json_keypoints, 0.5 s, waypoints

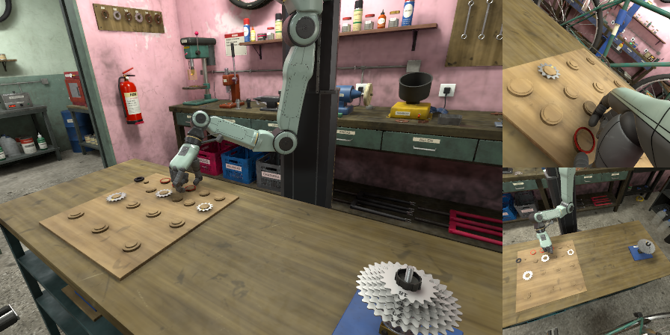R 390 -346 14, 2 -1 -100, 99 -13 2, 31, tips 22 22 130, 22 91 131, 8 53 89, -13 48 80. Base. Camera 1150 226 450, -86 -36 -37, -36 93 -5
{"arm": {"points": [387.9, -345.3, 134.0, 364.8, -342.8, 13.6, 415.2, -349.7, 14.5], "thumb": [21.7, 21.9, 130.2], "index": [21.8, 90.9, 131.3], "middle": [8.0, 52.8, 89.4], "ring": [-13.4, 48.3, 79.9]}, "base": [0.0, 0.0, 0.000]}

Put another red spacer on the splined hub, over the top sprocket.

{"arm": {"points": [387.5, -345.9, 131.1, 367.1, -343.9, 10.7, 412.3, -350.0, 11.6], "thumb": [21.7, 25.9, 128.7], "index": [21.8, 86.4, 130.3], "middle": [7.8, 52.4, 89.7], "ring": [-13.4, 48.3, 80.0]}}
